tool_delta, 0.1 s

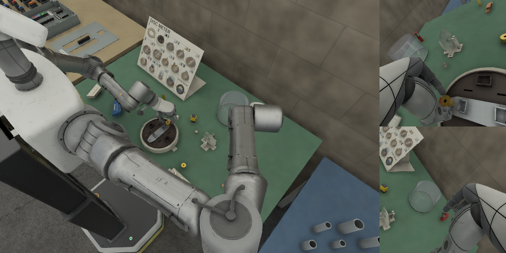R 223 732 472, 0 100 0, 23 0 97, 54, tips 11 2 134, 16 99 135, 7 47 80, -11 43 71. L -104 975 648, -1 100 -1, -100 -1 4, 13, tips 15 -30 134, 16 -73 135, 7 -46 77, -10 -43 71. Base. Camera 1044, 0 84 54, 100 -1 0

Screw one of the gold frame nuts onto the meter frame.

R499499501500500500501t500500500i500500500m500500500r500500499 L501499501501499480498t501496500i501504500m499498502r500500500 B500500500
